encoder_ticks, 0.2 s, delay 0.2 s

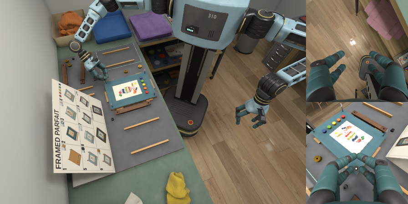R joints 85 82 -115 72 143 -74 -24, 408 -439 872, 6 66 -74, 100 -9 0, 0, tips 19 -7 130, 19 6 130, -19 12 131, -19 -16 131. L joints 90 90 -100 130 -106 75 -38, 390 344 929, 20 3 -98, 17 -98 0, 56, tips 19 36 131, 19 -36 131, -19 -36 131, -19 36 131. Torso joints 705. Base. Camera 888 107 1636, -49 -23 -84, -42 91 -1
3016,2977,745,2867,3673,1211,1772,0,19,-7,130,19,6,130,-19,12,131,-19,-16,131,3074,3074,909,3527,847,2902,1616,56,19,36,131,19,-36,131,-19,-36,131,-19,36,131,705,0,0,2048

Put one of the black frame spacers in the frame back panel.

2995,2962,741,2854,3690,1226,1754,0,19,-6,129,19,3,128,-19,7,129,-19,-9,130,3074,3074,909,3527,847,2902,1616,56,19,37,131,19,-36,130,-19,-36,130,-19,36,130,705,0,0,2048
